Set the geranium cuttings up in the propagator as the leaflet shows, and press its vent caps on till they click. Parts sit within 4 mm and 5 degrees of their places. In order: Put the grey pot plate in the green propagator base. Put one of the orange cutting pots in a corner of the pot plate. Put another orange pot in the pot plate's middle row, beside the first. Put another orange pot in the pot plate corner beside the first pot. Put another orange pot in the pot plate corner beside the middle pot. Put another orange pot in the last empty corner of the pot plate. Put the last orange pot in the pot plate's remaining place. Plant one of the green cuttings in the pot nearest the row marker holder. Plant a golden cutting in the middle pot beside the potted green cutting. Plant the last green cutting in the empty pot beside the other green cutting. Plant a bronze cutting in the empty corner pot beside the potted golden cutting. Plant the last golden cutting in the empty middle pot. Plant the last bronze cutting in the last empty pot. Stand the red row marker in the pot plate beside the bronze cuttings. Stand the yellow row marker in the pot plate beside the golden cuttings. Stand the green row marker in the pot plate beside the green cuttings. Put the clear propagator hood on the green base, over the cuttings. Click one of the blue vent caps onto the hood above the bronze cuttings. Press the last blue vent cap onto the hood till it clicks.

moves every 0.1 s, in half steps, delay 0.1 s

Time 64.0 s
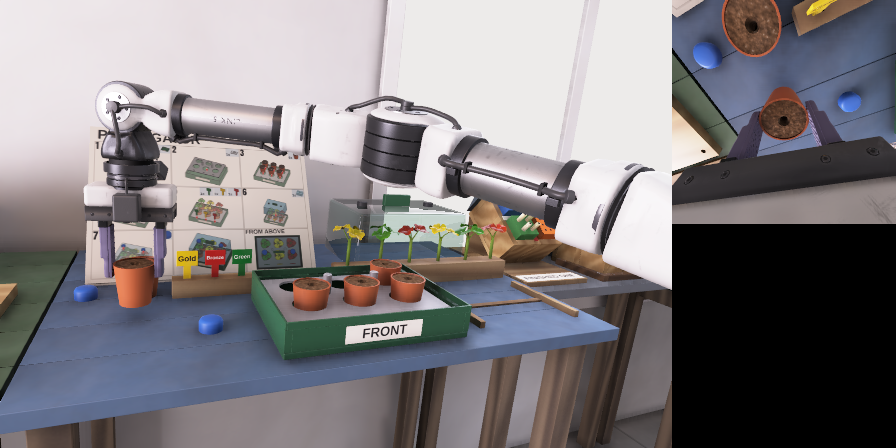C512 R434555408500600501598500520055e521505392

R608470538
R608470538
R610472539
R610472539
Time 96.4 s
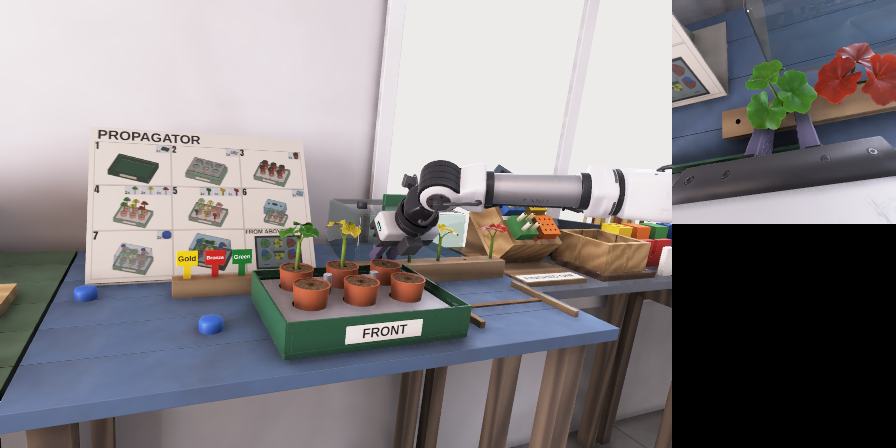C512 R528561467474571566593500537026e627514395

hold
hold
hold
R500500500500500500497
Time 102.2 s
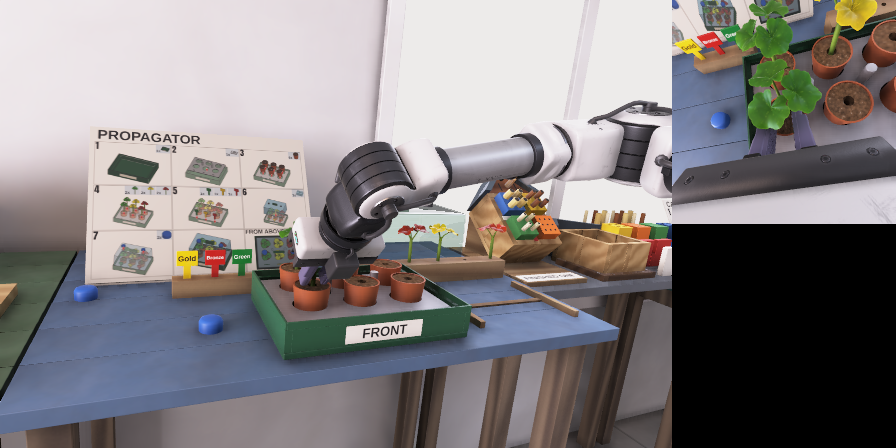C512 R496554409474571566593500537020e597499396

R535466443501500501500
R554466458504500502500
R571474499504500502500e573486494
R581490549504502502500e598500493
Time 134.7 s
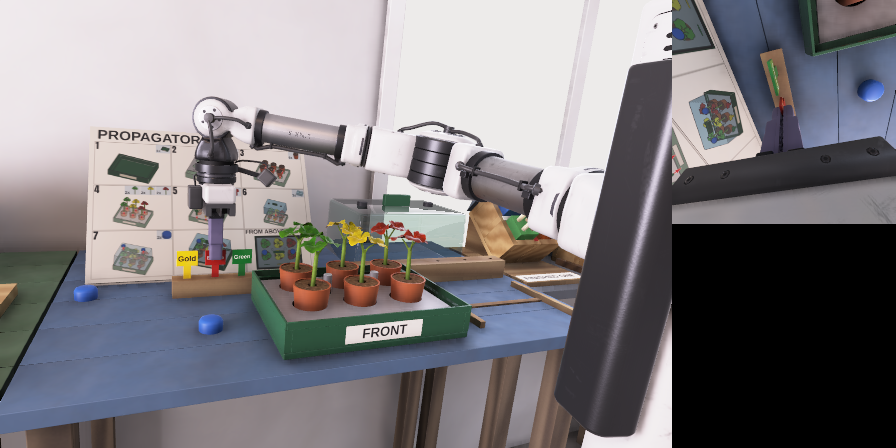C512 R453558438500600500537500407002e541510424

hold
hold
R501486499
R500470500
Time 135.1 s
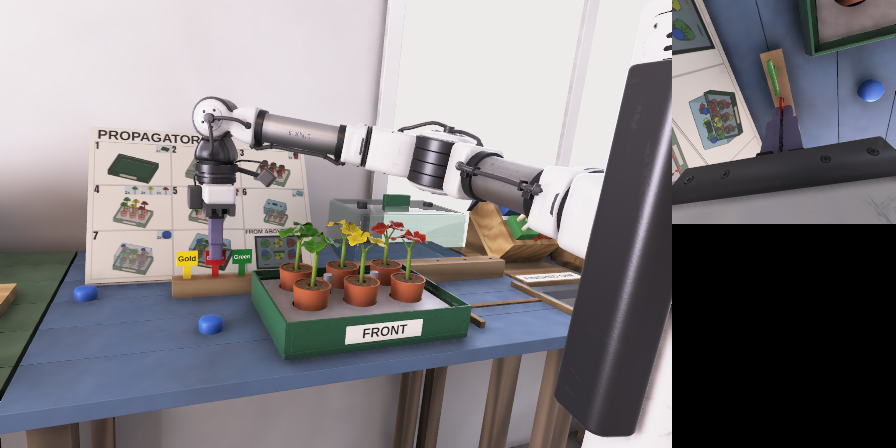C512 R453558438500600500537500407002e541510424

R501450499
R501438499500500500500
R509416498
R517402495
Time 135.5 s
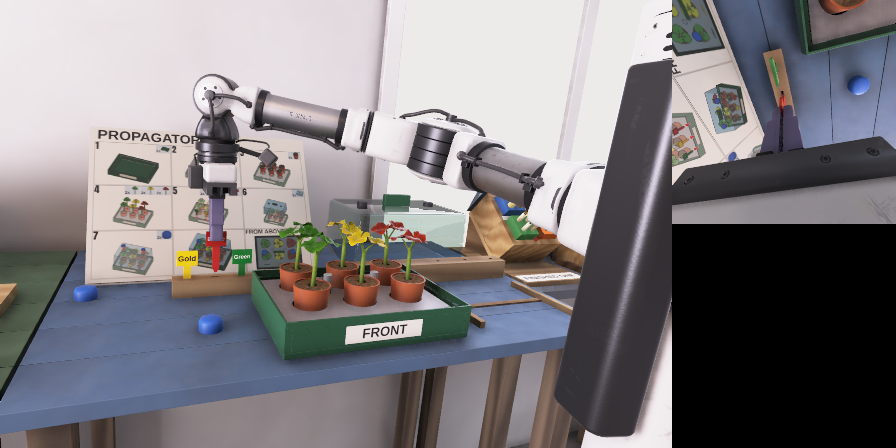C512 R453547438500600500537500407002e541506423

R535398491e527438497
R552404486e548432500
R572416482
R585430475
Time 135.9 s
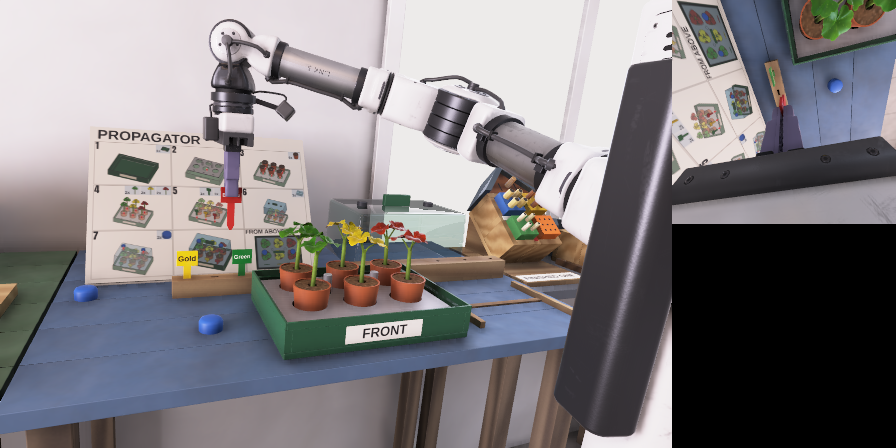C512 R463526435500600500537501407002e550491423

R597448473
R604462472
R607470469
R608474468
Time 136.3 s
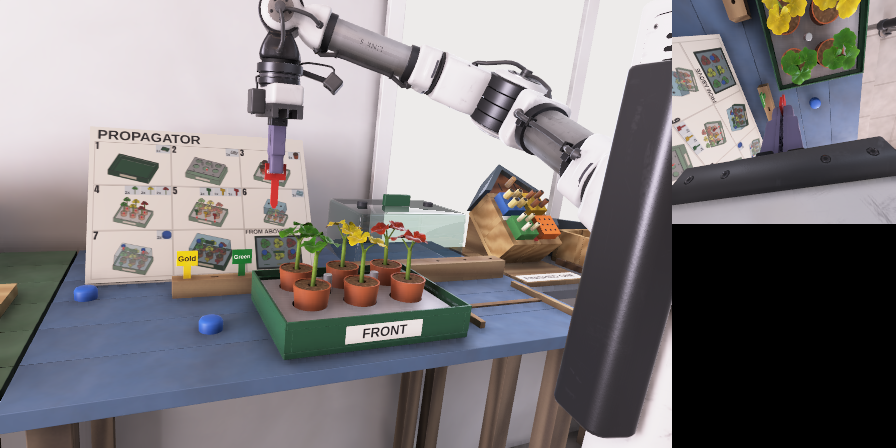C512 R483517429500600500537501407002e569487425

R608474468
R608476468
R608476468
R608476468e605486476
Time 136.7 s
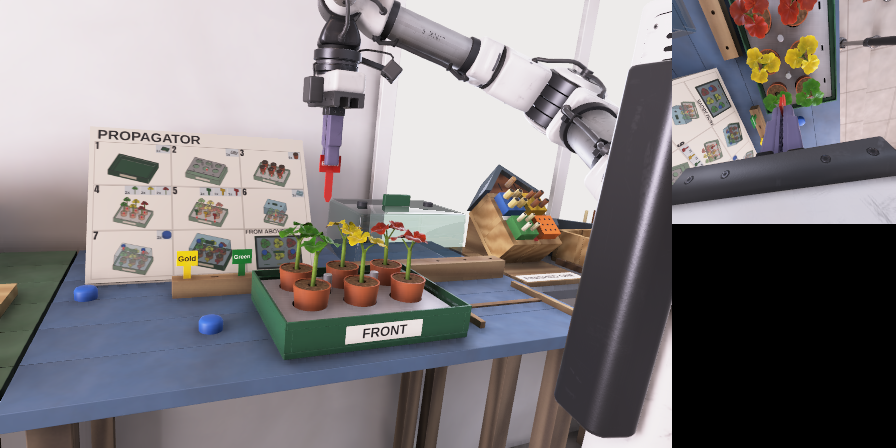C512 R502513423500600500537500407002e585485424

R609484470e610478464
R608494468
R605516468499500501500
R597538470e604524461
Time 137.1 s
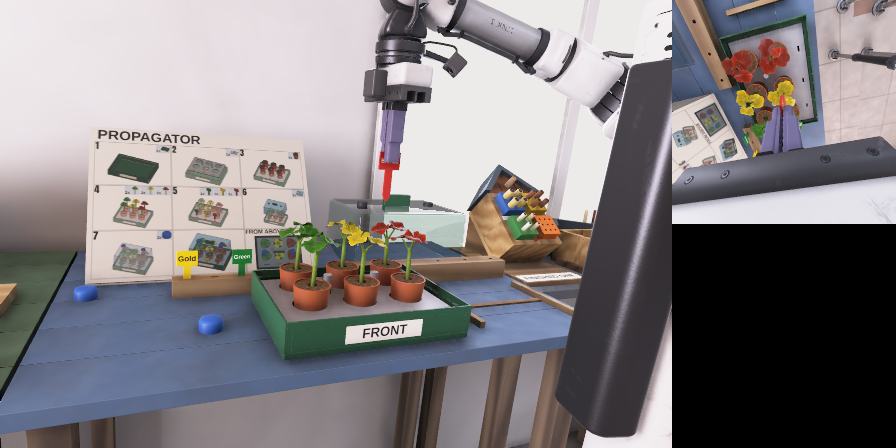C512 R523511417500600500537500407002e606483418

R581568476e596520455
R561588481e576530465
R538600488
R520602493
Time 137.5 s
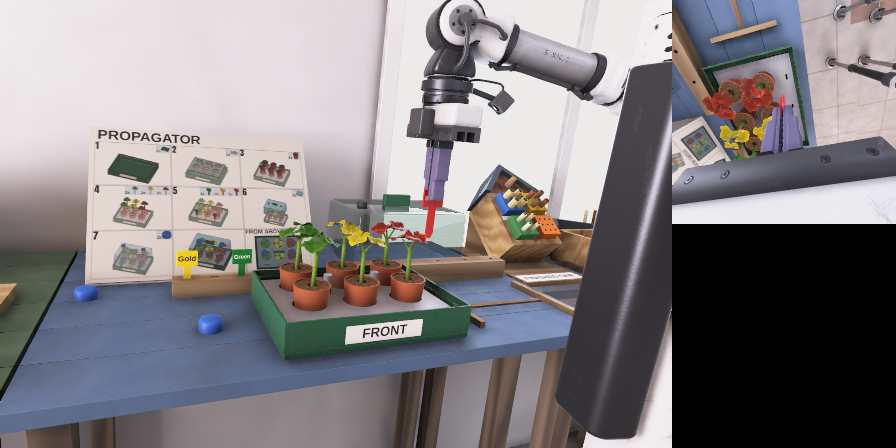C512 R538525412500600500537500407002e625488410

R507594496
R501580499
R500558500
R500540500
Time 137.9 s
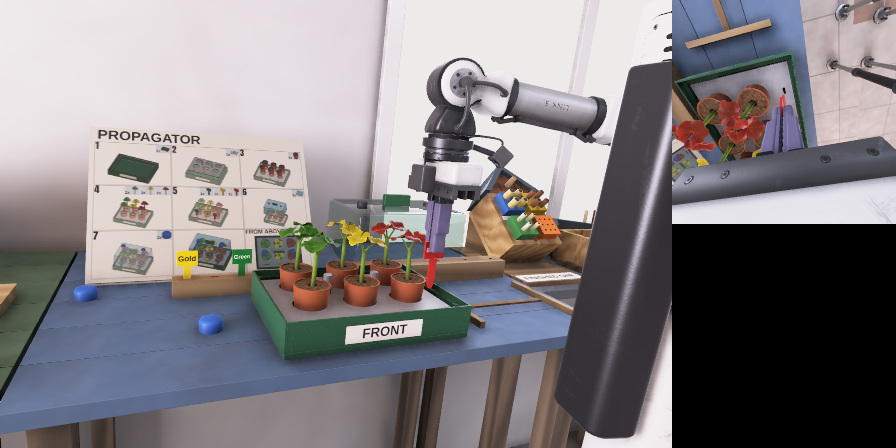C512 R540543412500600500537500407002e629498411

R499520499
hold
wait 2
R499500501
R494502500
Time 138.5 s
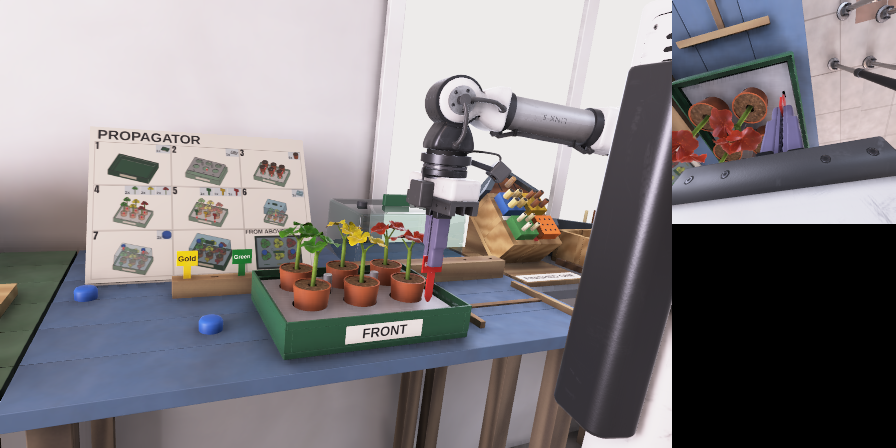C512 R540547411500600500537500407002e630500411

R493504498
R496508498
R500512500
R500514500
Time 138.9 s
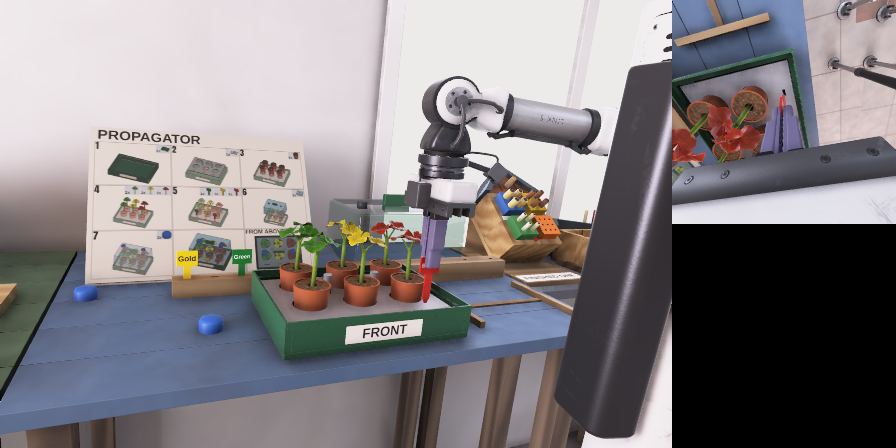C512 R539547411500600500537500407002e629500412

R500512500
R499512499
R500512500
R500512500
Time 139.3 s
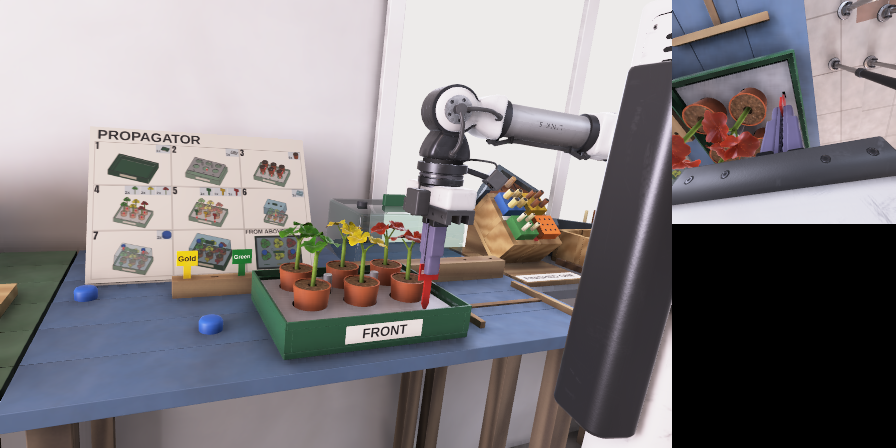C512 R539550411500600500537500407002e629502412

R500512500
R500512500
R500512500
R500512500
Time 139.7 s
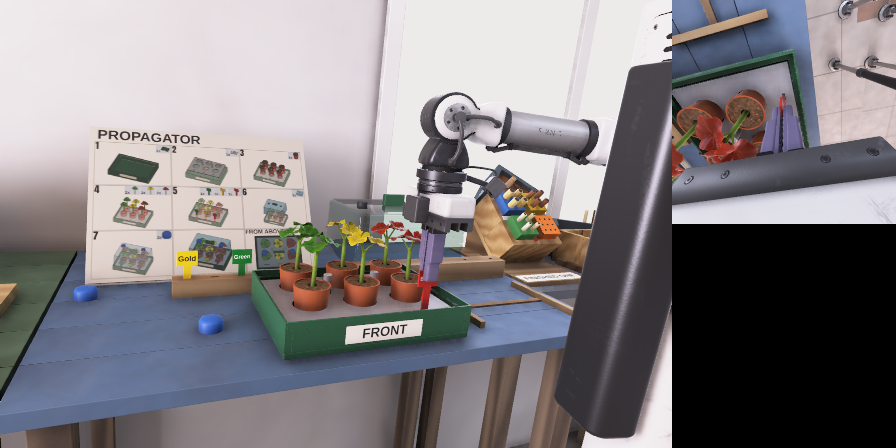C512 R539553411500600500537500407002e629503412

R500512500
R500512500
R500512500
R500512500
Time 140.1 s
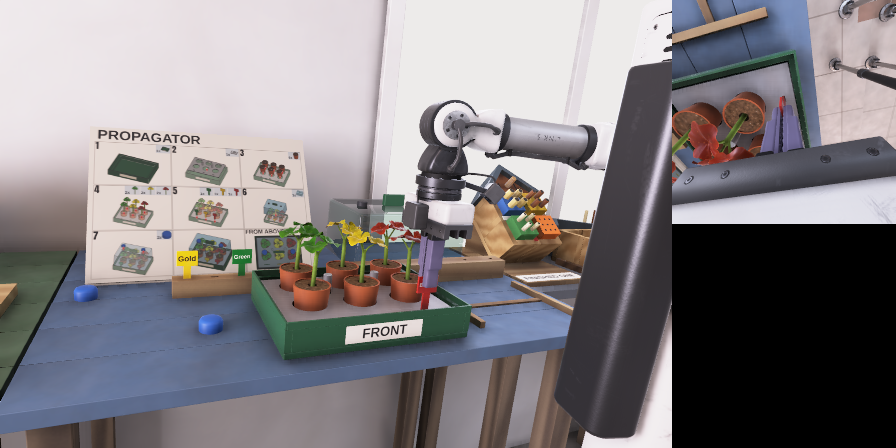C512 R539555411500600500537500407002e629504412

R500510500
hold
hold
hold
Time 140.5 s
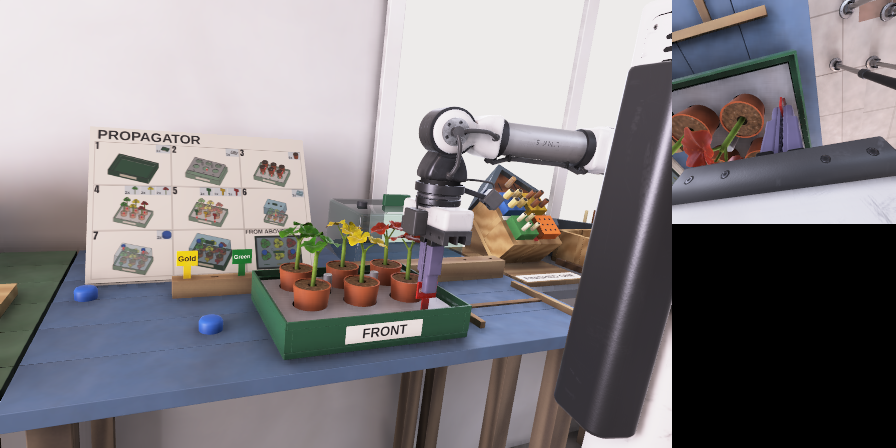C512 R539557411500600500537500407002e629504412

R500500500500500500511
hold
hold
hold
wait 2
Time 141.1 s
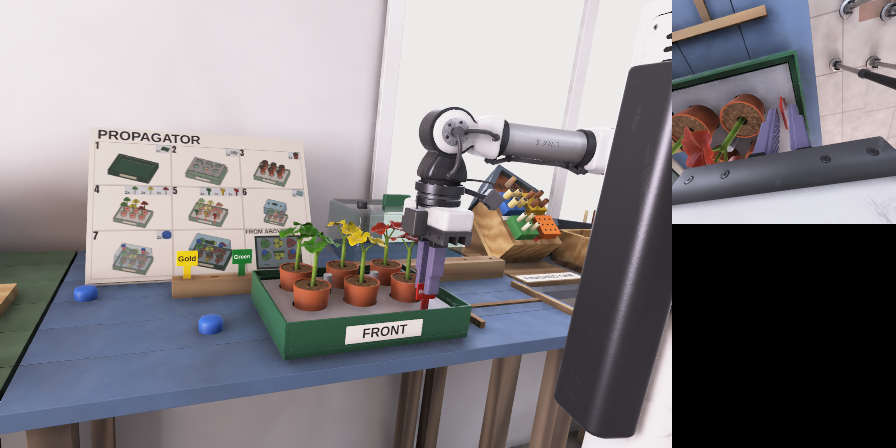C512 R539557411500600500537500407013e629504412

R500492500
R500478500
R501454501
R501430501
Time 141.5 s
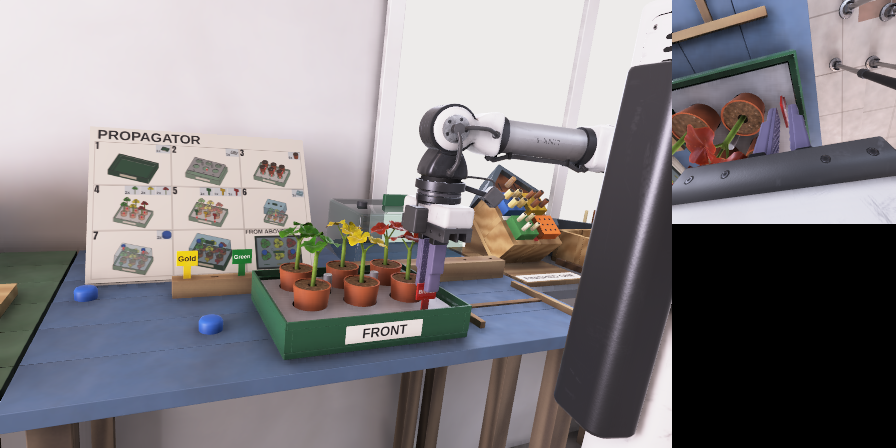C512 R539555411500600500537500407013e629504412

R500412503
R497402503
R490398504
R478396506
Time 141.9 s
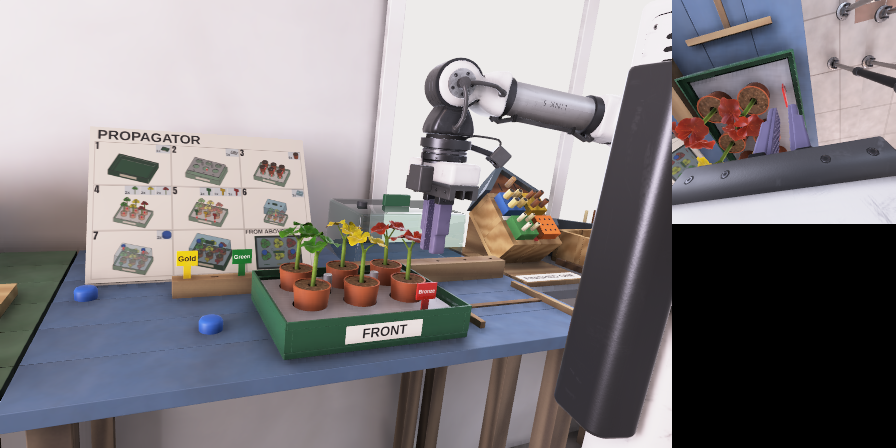C512 R539539412500600500537500407013e628496411

R457406512
R432422517
R411452520
R397482522
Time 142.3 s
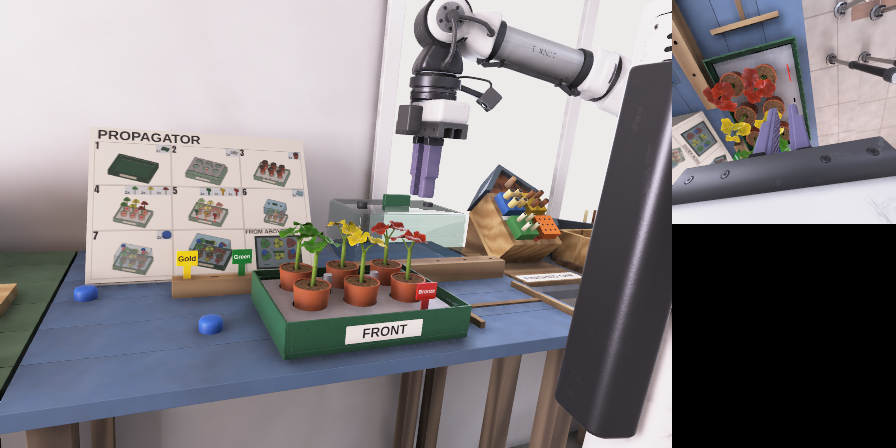C512 R531520414500600500537500407013e619485413

R392510523
R391528525501500499500
R392538523
R394540522
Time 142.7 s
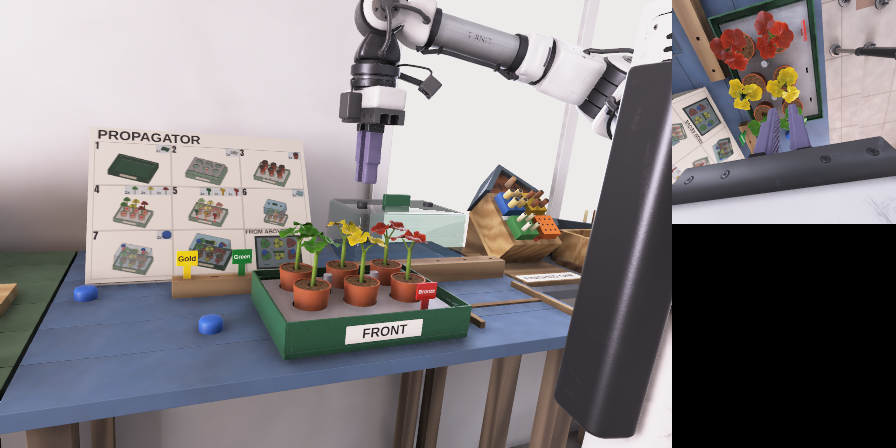C512 R510519418500600499537499407013e598480419

R395542524
R397544525
R395544524
R395544524
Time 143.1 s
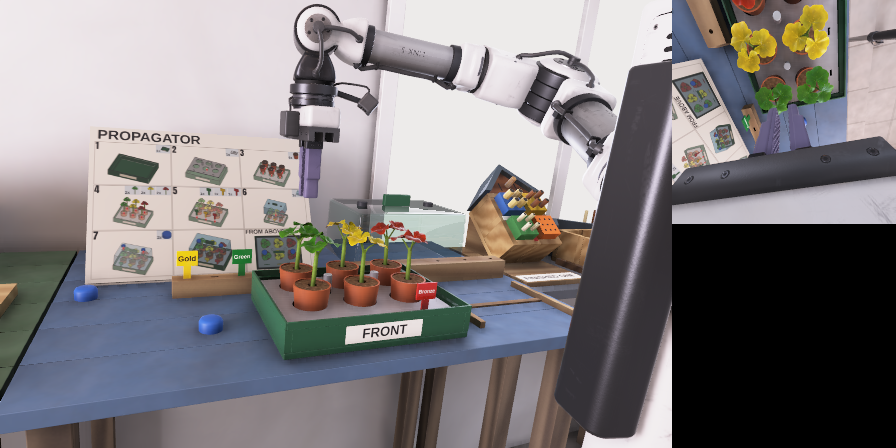C512 R489527423501600500537499407013e578483424

R395544524
R395544524
R395544524
R395544524
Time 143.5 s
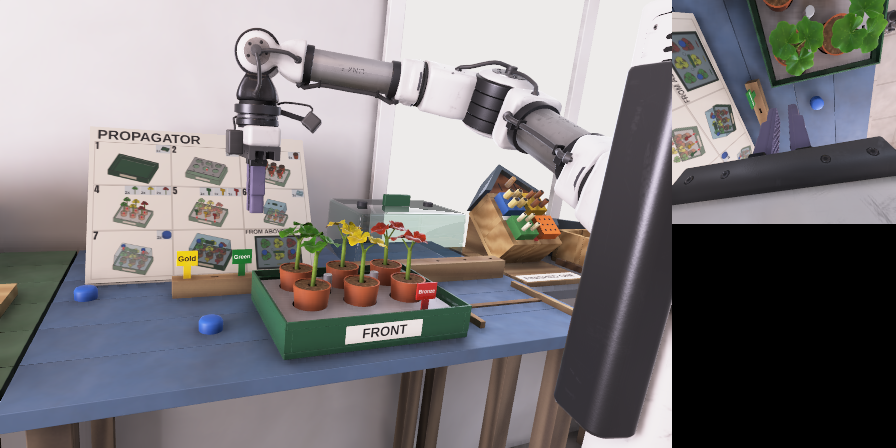C512 R468535427500600500537500407013e558488423

R398546524
R402546523
R422546518
R453542510
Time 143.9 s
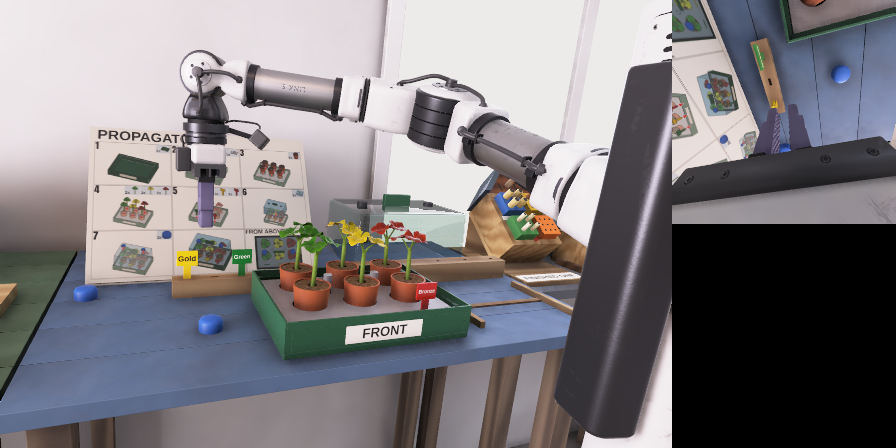C512 R448543432500600499537499407013e536495418

R480532507
R496518504
R499506501
hold
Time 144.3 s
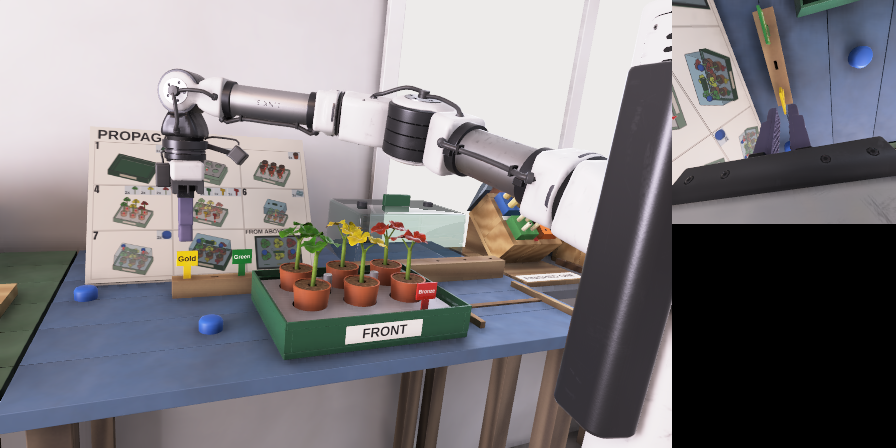C512 R441549434500600500537500407013e530499415

hold
R497492500
R492486497
R474498491
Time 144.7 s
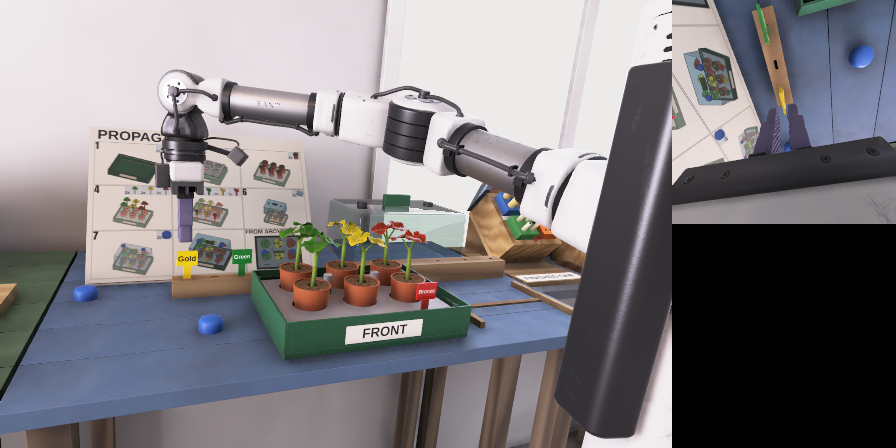C512 R441549434500600500537500407013e530499415

R458522486
R465544488
R483548493
R497538500500500500500
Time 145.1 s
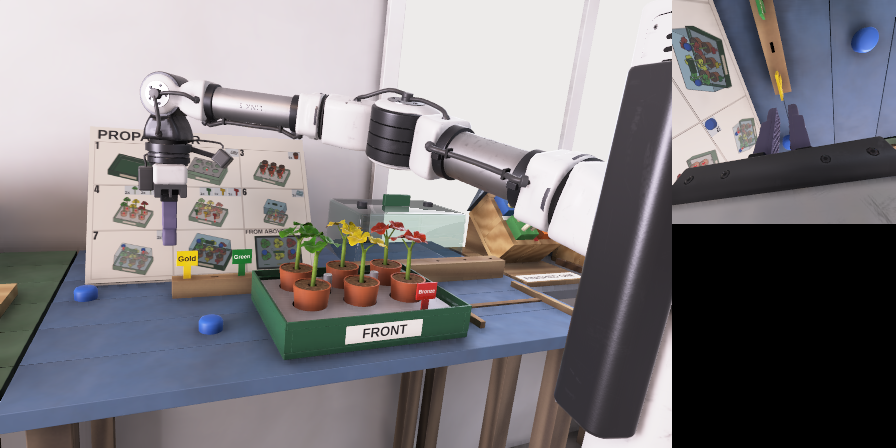C512 R435553431500600500537500407013e523502412

R499526499500500500487
R499514499
R500506500
R501502501
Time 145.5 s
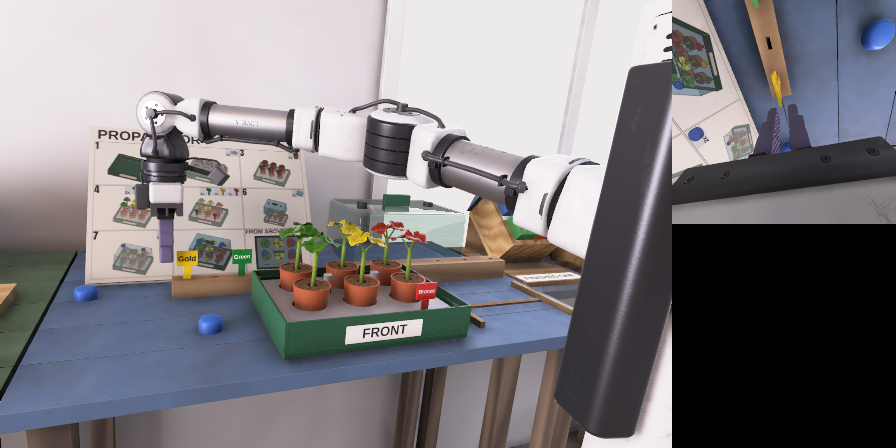C512 R434558431500600500537500407013e523504412

hold
hold
hold
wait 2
R500482500500500500513
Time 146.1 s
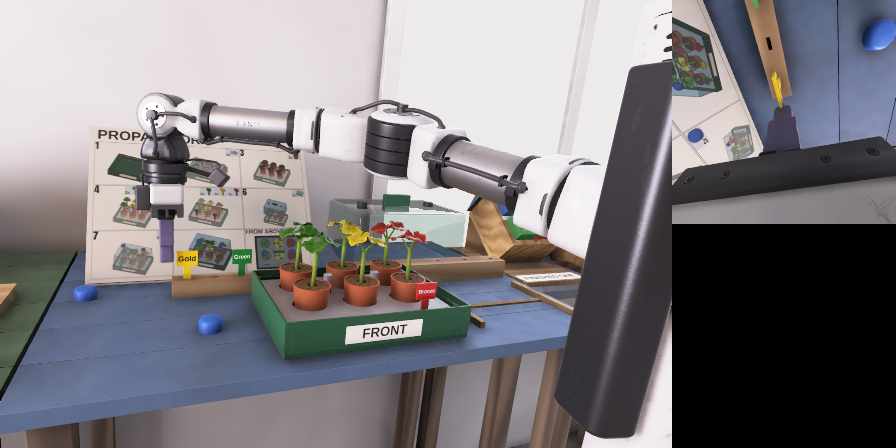C512 R434558431500600500537500407000e523504412

R500466500
R500454500
R500460500
R500474500
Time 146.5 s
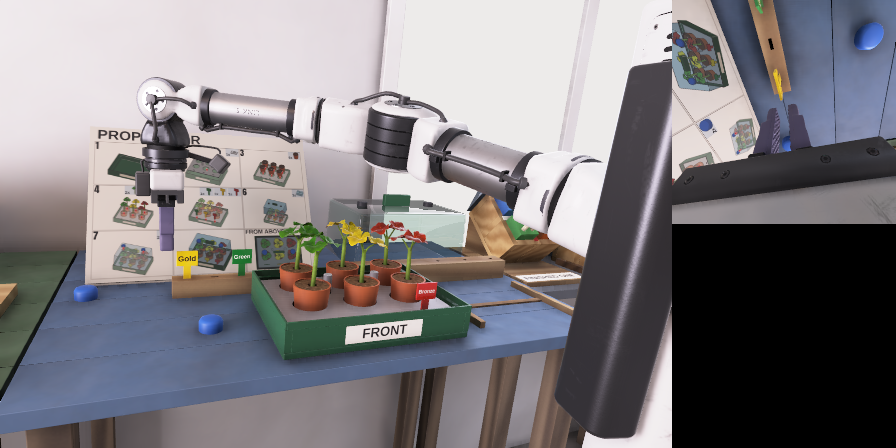C512 R435551431500600500537500407013e522502411

R500490500
hold
hold
R514500506
R529500512
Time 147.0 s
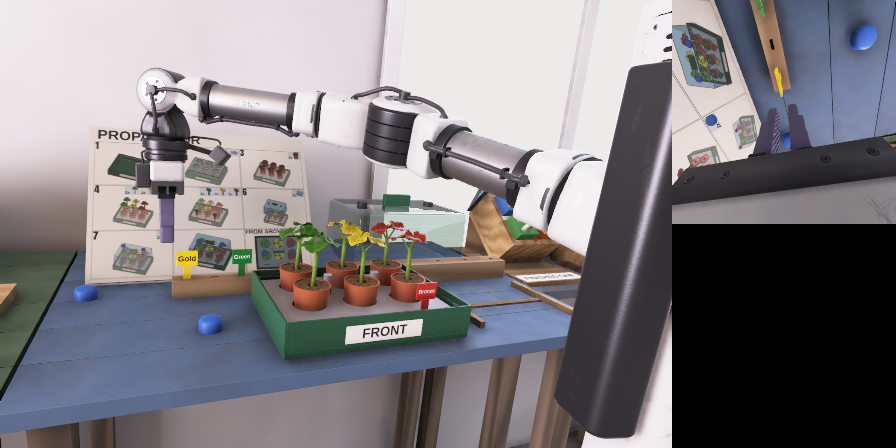C512 R435549431500600500537500407013e522500411

R539498516
R535500515
R521500508
R508500503
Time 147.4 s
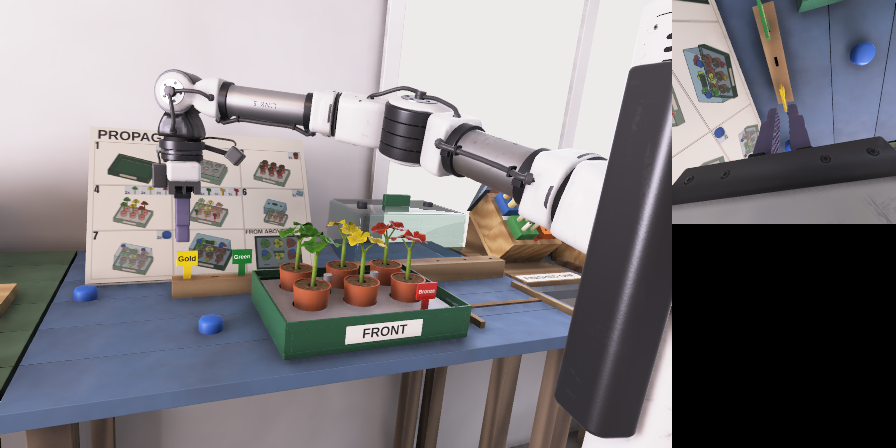C512 R441549434500600500537500407013e529499415

hold
hold
hold
R500510500
R500520500
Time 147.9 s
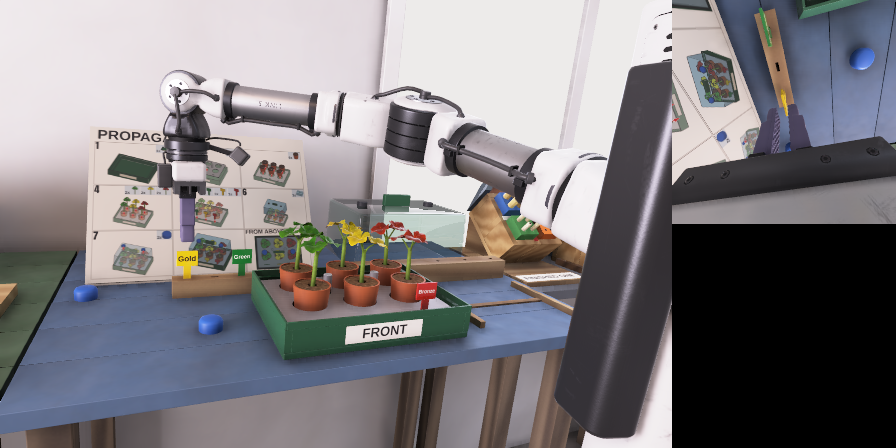C512 R442549434500600500537500407013e530499416

R500530500
R500534500
R501532499
R501526499500500500487
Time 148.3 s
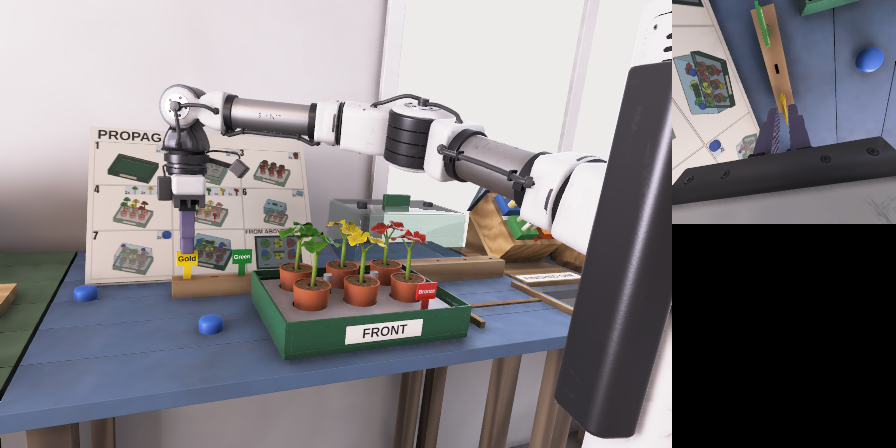C512 R442555434500600500537500407013e530502416

R500516500
hold
R500502500
hold
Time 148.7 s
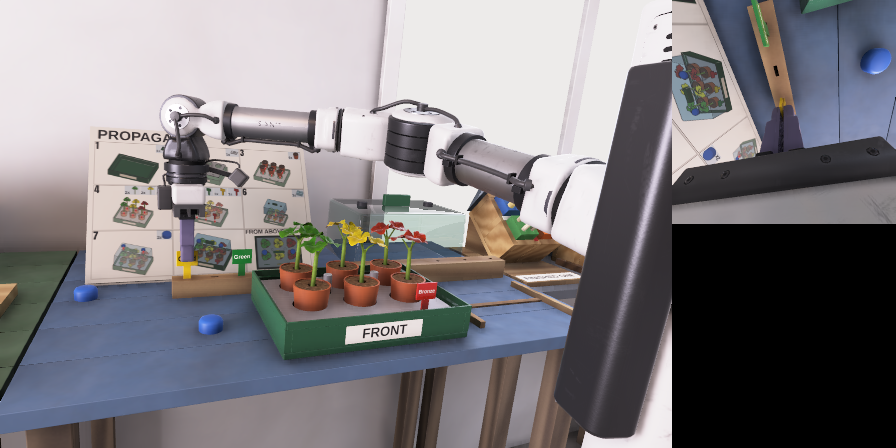C512 R442558434500600500537500407002e530503417

hold
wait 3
R500486500
R500470500
R500450500
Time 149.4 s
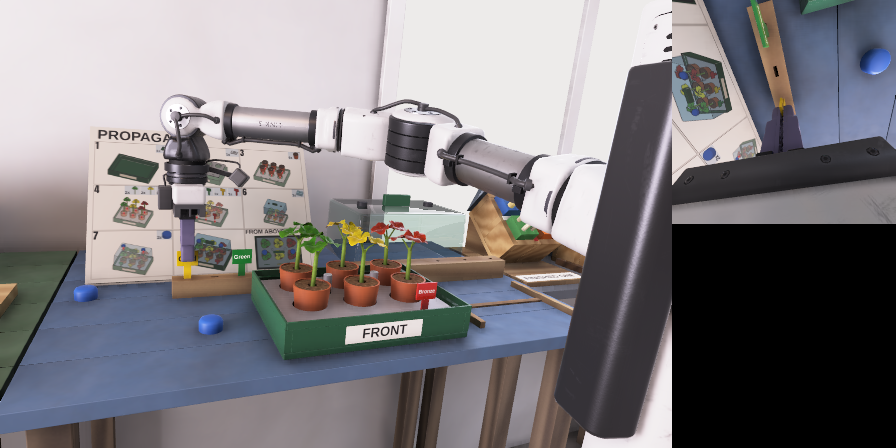C512 R442557434500600500537500407002e531503417

R503436500
R510416496
R523404493
R543402486
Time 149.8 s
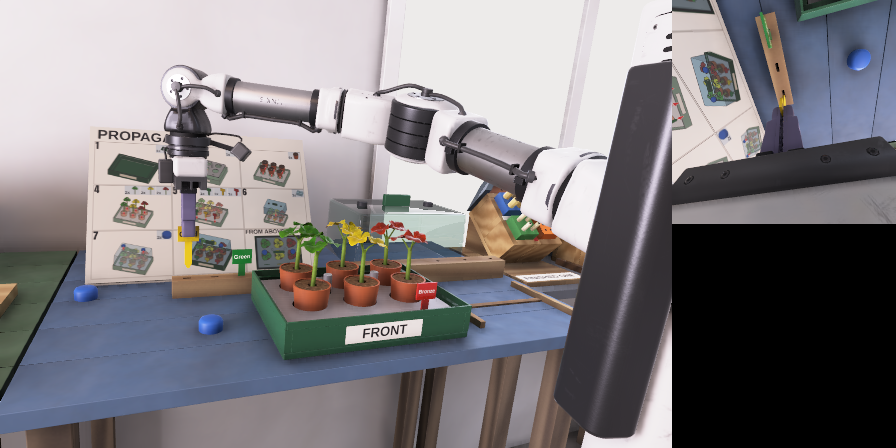C512 R443545434500600500537500407002e531497416

R562412477
R583430469
R594446465
R600456462
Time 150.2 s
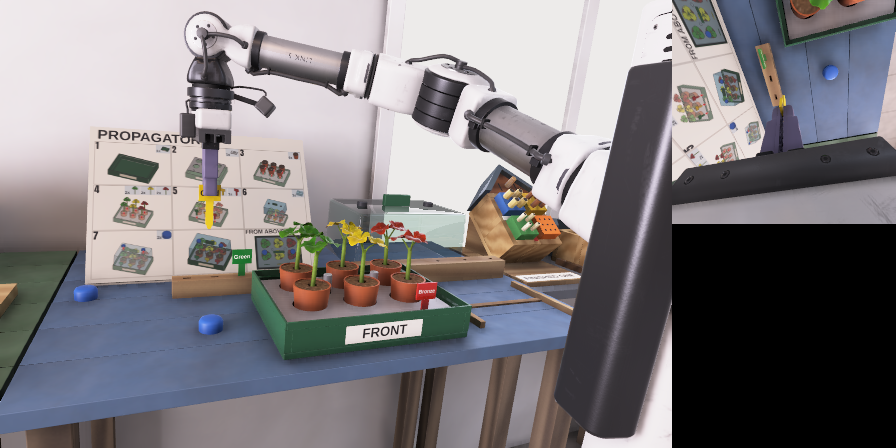C512 R454527429500600501537501407002e542487418

R602462461
R604464461
R604466461
R604464461
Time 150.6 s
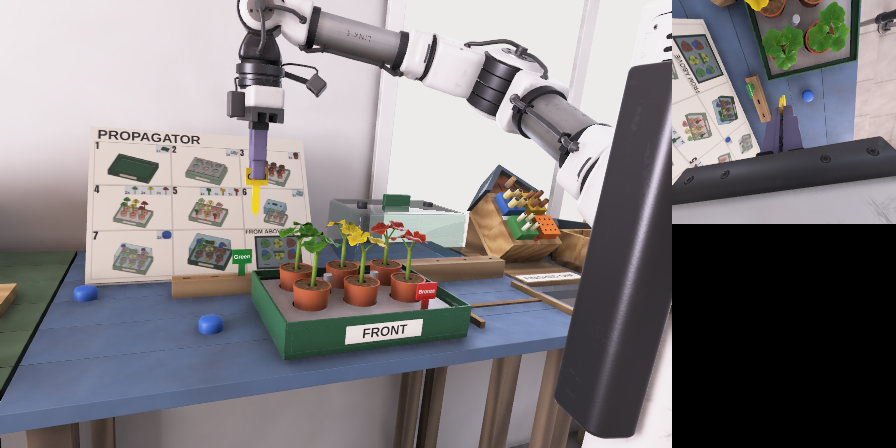C512 R474520422500600501537501407002e563480421

R604466461
R604472461
R606482460
R604502461
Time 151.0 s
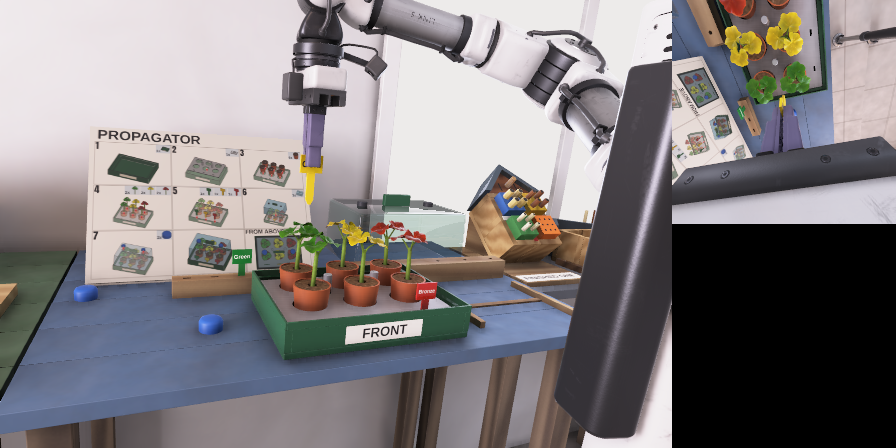C512 R495513414500600501537501407002e583476420

R600524462
R583556467
R564582473
R541600483
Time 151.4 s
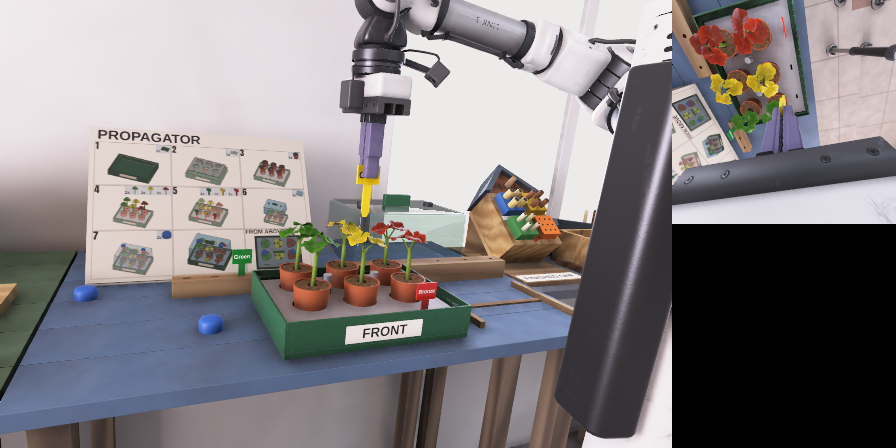C512 R516520405501600501537500407002e605481418

R523604490499500501500
R509596495
R503580497
R499558499
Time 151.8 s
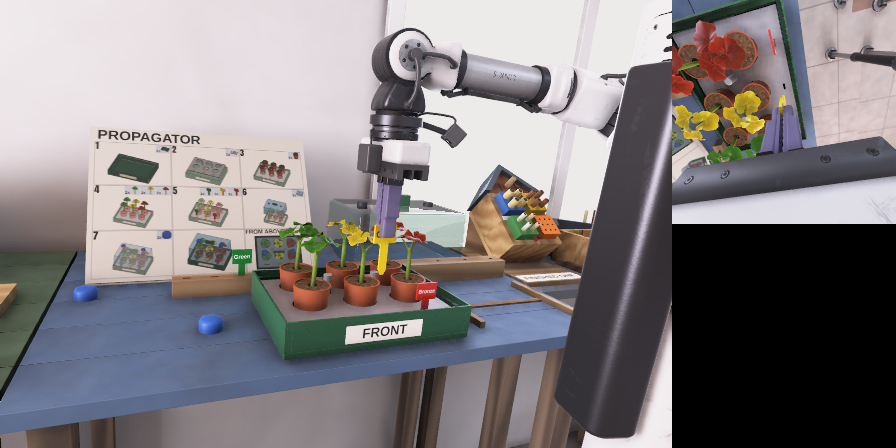C512 R520538404500600500537500407002e609488419

R499540499
R500522500
hold
hold
